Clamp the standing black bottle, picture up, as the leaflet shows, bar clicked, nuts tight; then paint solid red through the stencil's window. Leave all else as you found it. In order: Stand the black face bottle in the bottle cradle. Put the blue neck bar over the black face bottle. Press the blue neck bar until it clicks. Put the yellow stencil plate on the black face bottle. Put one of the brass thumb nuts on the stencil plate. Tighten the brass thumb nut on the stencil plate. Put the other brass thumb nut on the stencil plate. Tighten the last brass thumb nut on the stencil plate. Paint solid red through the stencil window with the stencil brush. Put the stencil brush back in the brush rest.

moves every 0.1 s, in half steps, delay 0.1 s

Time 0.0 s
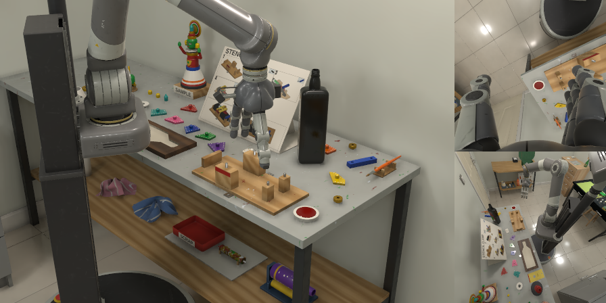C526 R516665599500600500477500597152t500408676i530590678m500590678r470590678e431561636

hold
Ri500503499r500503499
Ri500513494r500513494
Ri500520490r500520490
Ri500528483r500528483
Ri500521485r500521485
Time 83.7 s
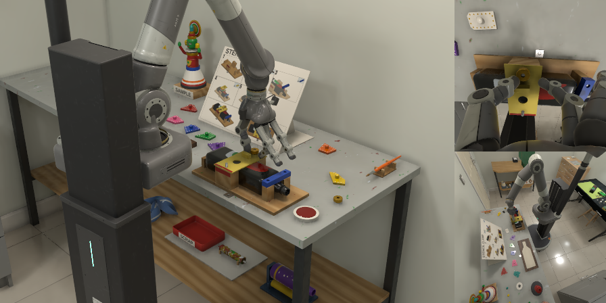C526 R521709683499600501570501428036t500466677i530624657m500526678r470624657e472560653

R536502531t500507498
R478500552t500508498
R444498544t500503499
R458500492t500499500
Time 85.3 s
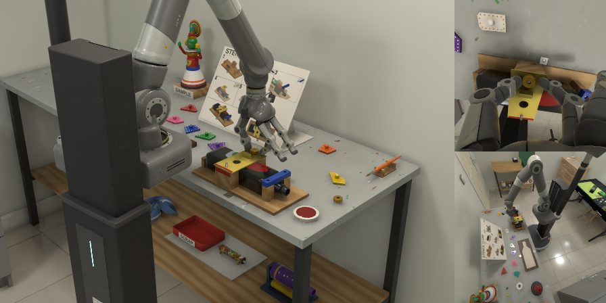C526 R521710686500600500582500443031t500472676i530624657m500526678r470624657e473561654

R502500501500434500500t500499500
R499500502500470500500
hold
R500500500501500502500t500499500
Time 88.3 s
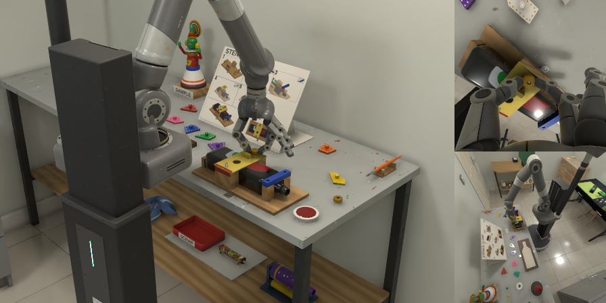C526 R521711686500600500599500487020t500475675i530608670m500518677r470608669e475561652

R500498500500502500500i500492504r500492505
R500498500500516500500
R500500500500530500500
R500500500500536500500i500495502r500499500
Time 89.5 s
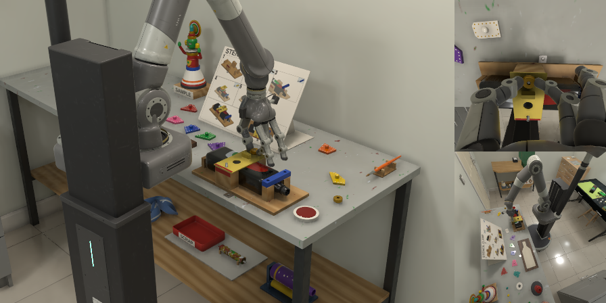C526 R521711686500600500564500423019t500475675i530595676m500517677r470596676e473561655

R500498500500540500500
R500500500500524500500
hold
R500498500
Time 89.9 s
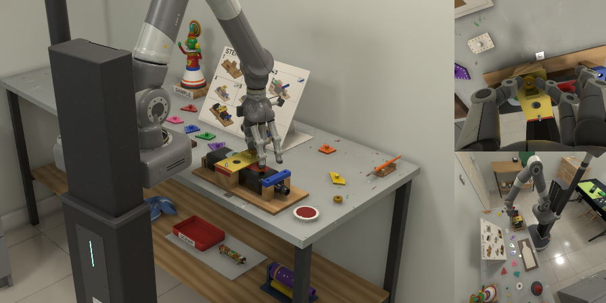C526 R521711686500600500545500411019t500475675i530595676m500517677r470595676e472561657

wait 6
Rt500512496m500480492
Rt500499500m500499500
Rt500498500m500501500
Rt500498500m500502500
R499500502t500497500m500503500
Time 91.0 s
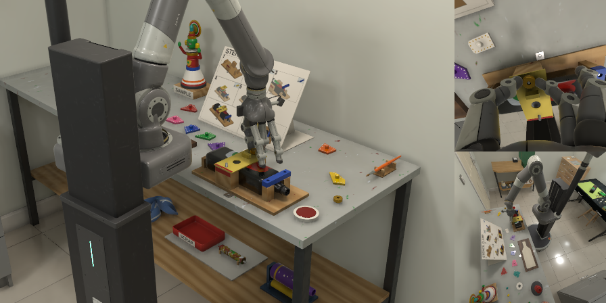C526 R521710686500600500545500411024t500473675i530595676m500520678r470595676e472561657

Rt500494500i500508496m500509500r500508496
Ri500517491m500510500r500517491
Rt500498500i500517491r500519489
Ri500516489m500503500r500516489
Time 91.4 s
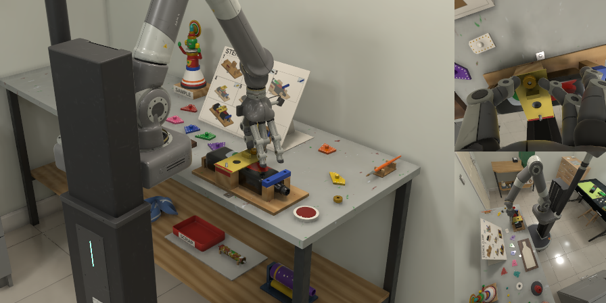C526 R521710687500600500545500411037t500468675i530606670m500528678r470607671e472561657

Ri500514490r500512491
R500498500500484500500i500511491r500510492
R500498500500454500500
R502498499500434500500i500503497r500503497
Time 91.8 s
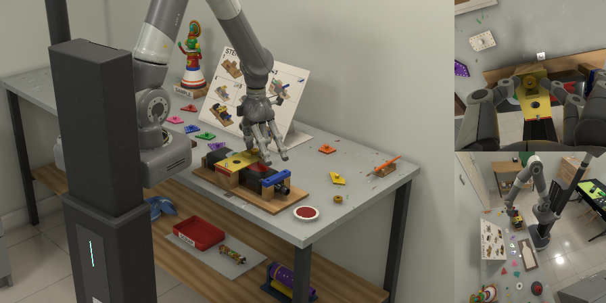C526 R521710687500600500554500416039t500468675i530622659m500530678r470623659e472561656

R502498499500428500500
R502500499500428500500
R500500500500428500500
R500500500500446500500
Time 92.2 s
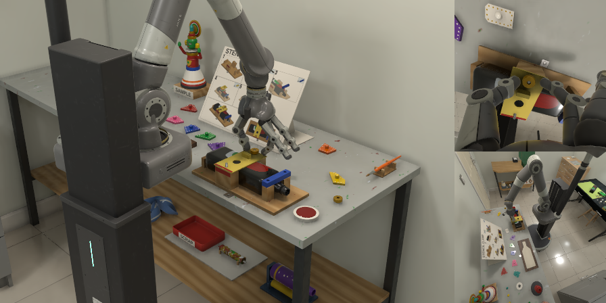C526 R521710686500600500590500457039t500468675i530624657m500530678r470624657e474561654

R500500500500476500500
hold
hold
Rt500503500m500496500
hold
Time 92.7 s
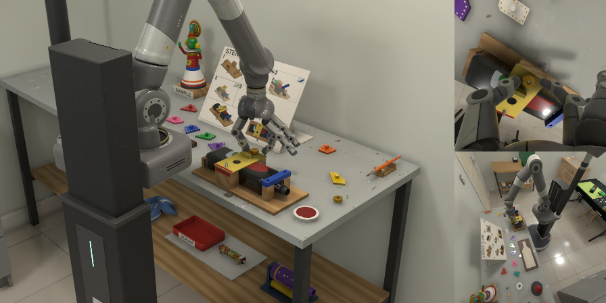C526 R521710687500600500597500474039t500468675i530624657m500530678r470624657e474561653

R500502500t500504500m500496500
Rt500503501m500496501
Rt500503501m500496501
Rt500504500m500495500
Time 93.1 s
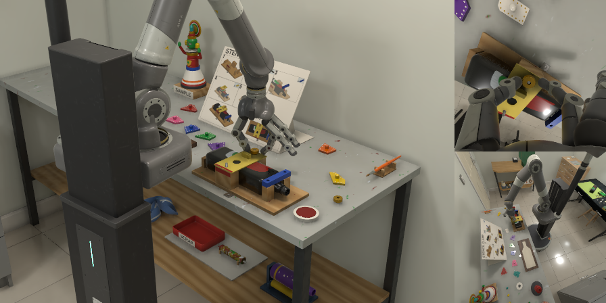C526 R521710687500600500596500474031t500472675i530624657m500526678r470624657e475561653

Rt500499500m500494500
R500500500t500499500m500494500
Rm500494500
R500500500500502500500t500505499i500500501m500493497
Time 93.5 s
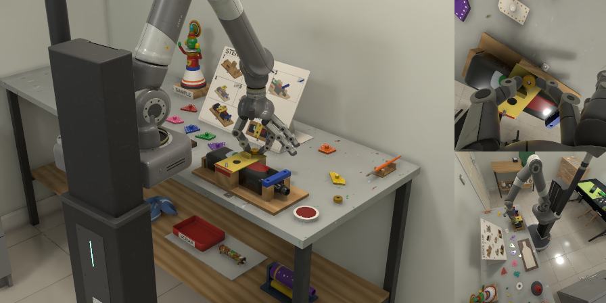C526 R521710687500600500596500473024t500472676i530624657m500520679r470624657e474561653

R498500501500518500500t500515495i500496504m500479490r500494505
R498500501500534500500t500524491i500493506m500466482r500493506
R498500501500540500500t500526489i500493506m500462479r500492506
R498498501500544500500t500526489i500492506r500492506
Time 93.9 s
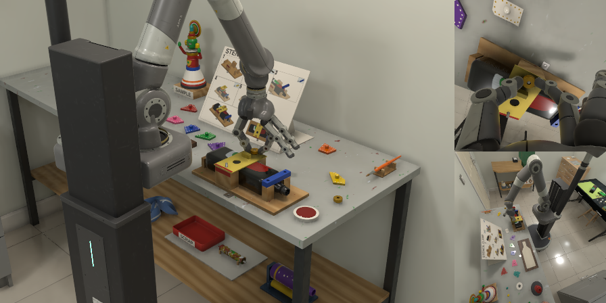C526 R521710687500600500592500461020t500474675i530621660m500518678r470620661e474561654

R498498501500546500500i500492506r500492506
R500498500500546500500i500492506r500492505
R500498500500548500500i500492505r500492505
R498498501500548500500i500492505r500492505
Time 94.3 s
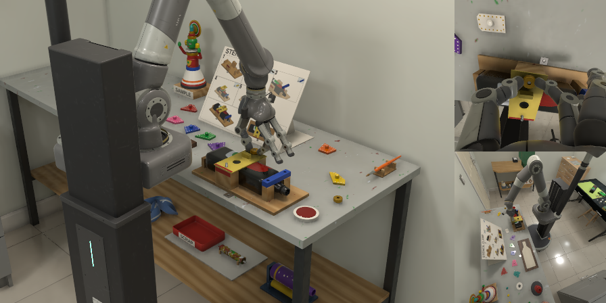C526 R521710686500600500574500433020t500475675i530612667m500518678r470611668e473561655

R495500497500546500500i500493504r500492505e498500499
R494500493501540502500t500523490i500492504m500461478r500492505
R492500494501524502500m500462479r500493504
Ri500494503m500462479
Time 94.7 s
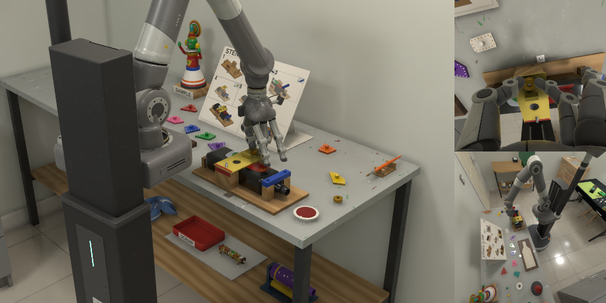C526 R522710687501600501548500412017t500477675i530603673m500518678r470601674e472561656

Ri500495502
R488500495
Rt500517494m500470486
Rt500506498i500502499m500489496
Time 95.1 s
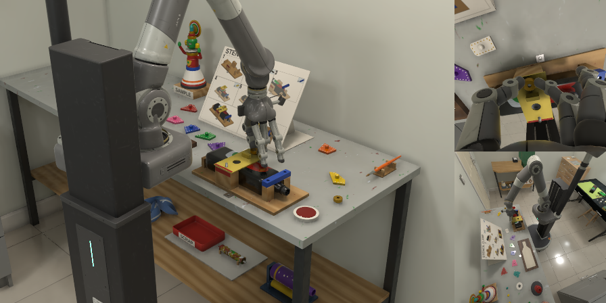C526 R522710687501600501546501411017t500477674i530595676m500518678r470597676e472561656

Rt500499500i500503499m500501500
Rt500498500m500501500
Rt500497500m500502499
R497500497498500501500t500496500m500502499
Rt500486500i500513493m500514499r500514492
